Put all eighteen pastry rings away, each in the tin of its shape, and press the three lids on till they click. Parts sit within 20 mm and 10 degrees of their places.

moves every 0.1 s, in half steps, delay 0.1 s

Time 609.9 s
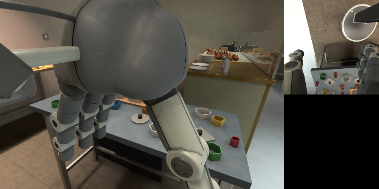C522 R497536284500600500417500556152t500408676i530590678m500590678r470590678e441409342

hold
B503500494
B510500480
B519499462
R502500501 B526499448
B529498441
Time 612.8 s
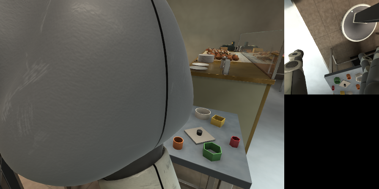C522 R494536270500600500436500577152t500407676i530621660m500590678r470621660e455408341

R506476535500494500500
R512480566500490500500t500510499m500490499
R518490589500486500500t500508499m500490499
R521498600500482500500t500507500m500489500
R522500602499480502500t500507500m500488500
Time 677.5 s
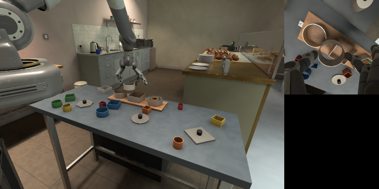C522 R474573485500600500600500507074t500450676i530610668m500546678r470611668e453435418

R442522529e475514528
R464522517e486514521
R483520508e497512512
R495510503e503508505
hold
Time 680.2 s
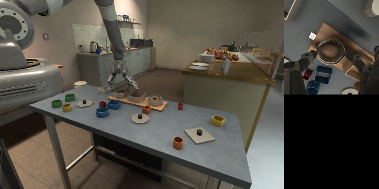C522 R462586491501600500600499507081t500447676i530620661m500551678r470619662e450443426

Ri500505496
Rr500504496
R499492498
R499482498
R495474482
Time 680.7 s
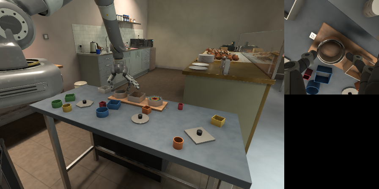C522 R462584491501600500600499507081t500447676i530625657m500551678r470624657e449442425

R485472450
R477478422
R474488405
R471498400499500502500
R472500398
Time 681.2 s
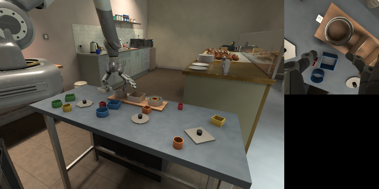C522 R456580470501600501600499507081t500447676i530625657m500551678r470624657e446428415

R472502398
R470502397
R469506399
R472512404
R475522414
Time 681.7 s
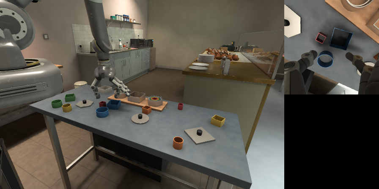C522 R448581442500600501600500507081t500447676i530625657m500551678r470624657e441420407

R480528434
R488528457
R494524479
R498518491
hold
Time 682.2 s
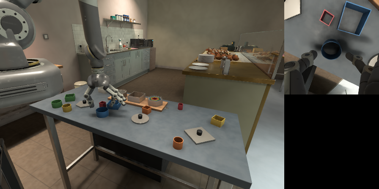C522 R445588432500600500600500507081t500447676i530625657m500551678r470624657e440422411

hold
hold
R500508500t500503500m500497500
R499518502i500498502m500495500r500498502
R499522502i500500499m500497500r500501500
R502522501499500502500t500503500i500498501m500496500r500499501
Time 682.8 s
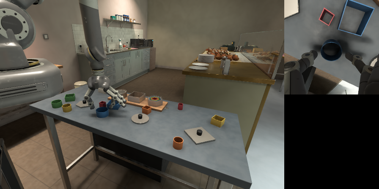C522 R445591432500600500600500507076t500449676i530624657m500548678r470624657e440425415

R501518498t500501500i500501499m500501500r500500499
R500510500500500500500m500501500
R500504500r500504496
Rr500505496
hold
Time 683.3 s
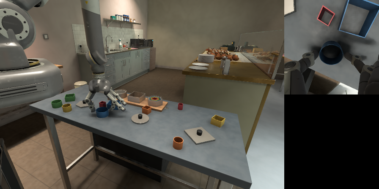C522 R445594432499600500600501507075t500450676i530625657m500548678r470620661e441427417

R500500500r500504496
Rt500504500m500496500r500501499
Rt500505500m500495500
Rt500505500m500495500
Rt500505500m500495500
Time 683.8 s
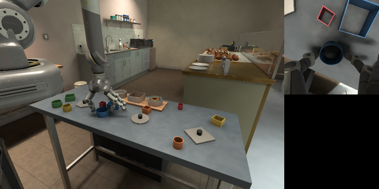C522 R445594432500600500600501507069t500453676i530625657m500545678r470625657e441427417

Rt500501500m500498500
Rt500503499i500496503m500495499r500497503
R500498500i500493506r500494505
R500488500t500503499i500493506m500495499r500494505
R500474500t500503500i500493506
R501454504i500493505r500495504
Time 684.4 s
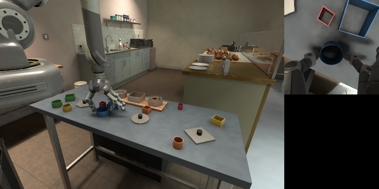C522 R445592432500600500600501507064t500455676i530618662m500542678r470619662e441425414

R504436514i500495503r500494504e503454438
R512432539e511460443
R521442564i500498501r500496502e511478462
R525462586r500497502e515500492
R526478595e517516513
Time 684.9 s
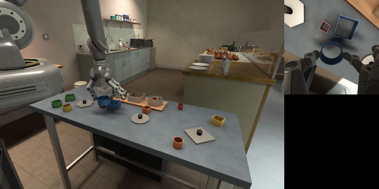C522 R448577442500600500600500507064t500455676i530612667m500542678r470612667e442417403

R528490596e517526528
R528496596e517534534
R528500598e516538538
R528500598e515540540
R527502593e513542539
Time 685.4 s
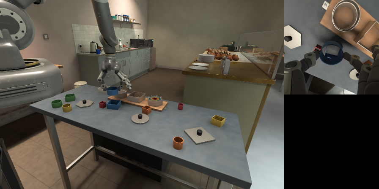C522 R456575469499600499600501507064t500455676i530611667m500542678r470610668e447427413

R525504586e512544539
R520508573
R517512557
R511514534
R506514516
